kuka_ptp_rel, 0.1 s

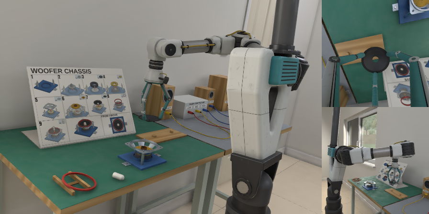R joints 109 44 -105 117 96 -81 24, 553 -156 97, 1 0 -100, 69 72 0, 80, tips 0 -45 199, 41 23 199, -41 22 199. Torso joints 289. Base. Camera -274 764 435, 63 -75 -23, -74 -66 12

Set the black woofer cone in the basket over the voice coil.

PTP_REL {A1 0.53, A2 -0.81, A3 0.14, A4 2.90, A5 0.05, A6 0.65, A7 4.15}
GRIP(64.7)
SET_torso({t1 -0.8})
